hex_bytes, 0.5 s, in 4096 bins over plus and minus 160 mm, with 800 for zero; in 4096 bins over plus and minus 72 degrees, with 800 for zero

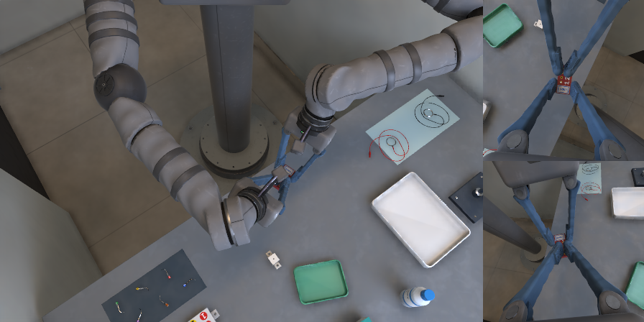R 87 812 305, 46 69 56, 77 0 -63, 1. L 107 834 342, -24 92 -31, -79 0 61, 28. Camera 1714, 0 92 40, 100 1 0

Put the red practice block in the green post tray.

7E6802818800800800FFF800800800800800800FCE
